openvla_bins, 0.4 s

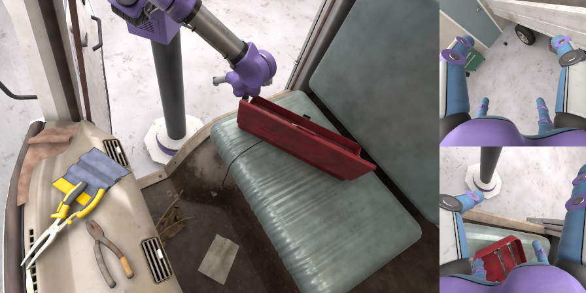R 77 -237 961, -9 -10 99, 100 -1 9, 159, tips 0 -89 179, 144 0 159, 0 89 179, -143 4 160. L 452 -1190 1104, 78 19 59, 27 76 -59, 195, tips 0 110 179, 110 0 179, 0 -110 179, -110 0 179. Camera 817, 8 -50 -86

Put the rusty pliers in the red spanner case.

103 136 125 121 103 126 208 128 128 128 128 128 128 128 128 128 127 126 126 128 128 128 128 128 128 255 128 128 128 128 128 128 128 128 128 128 128 128
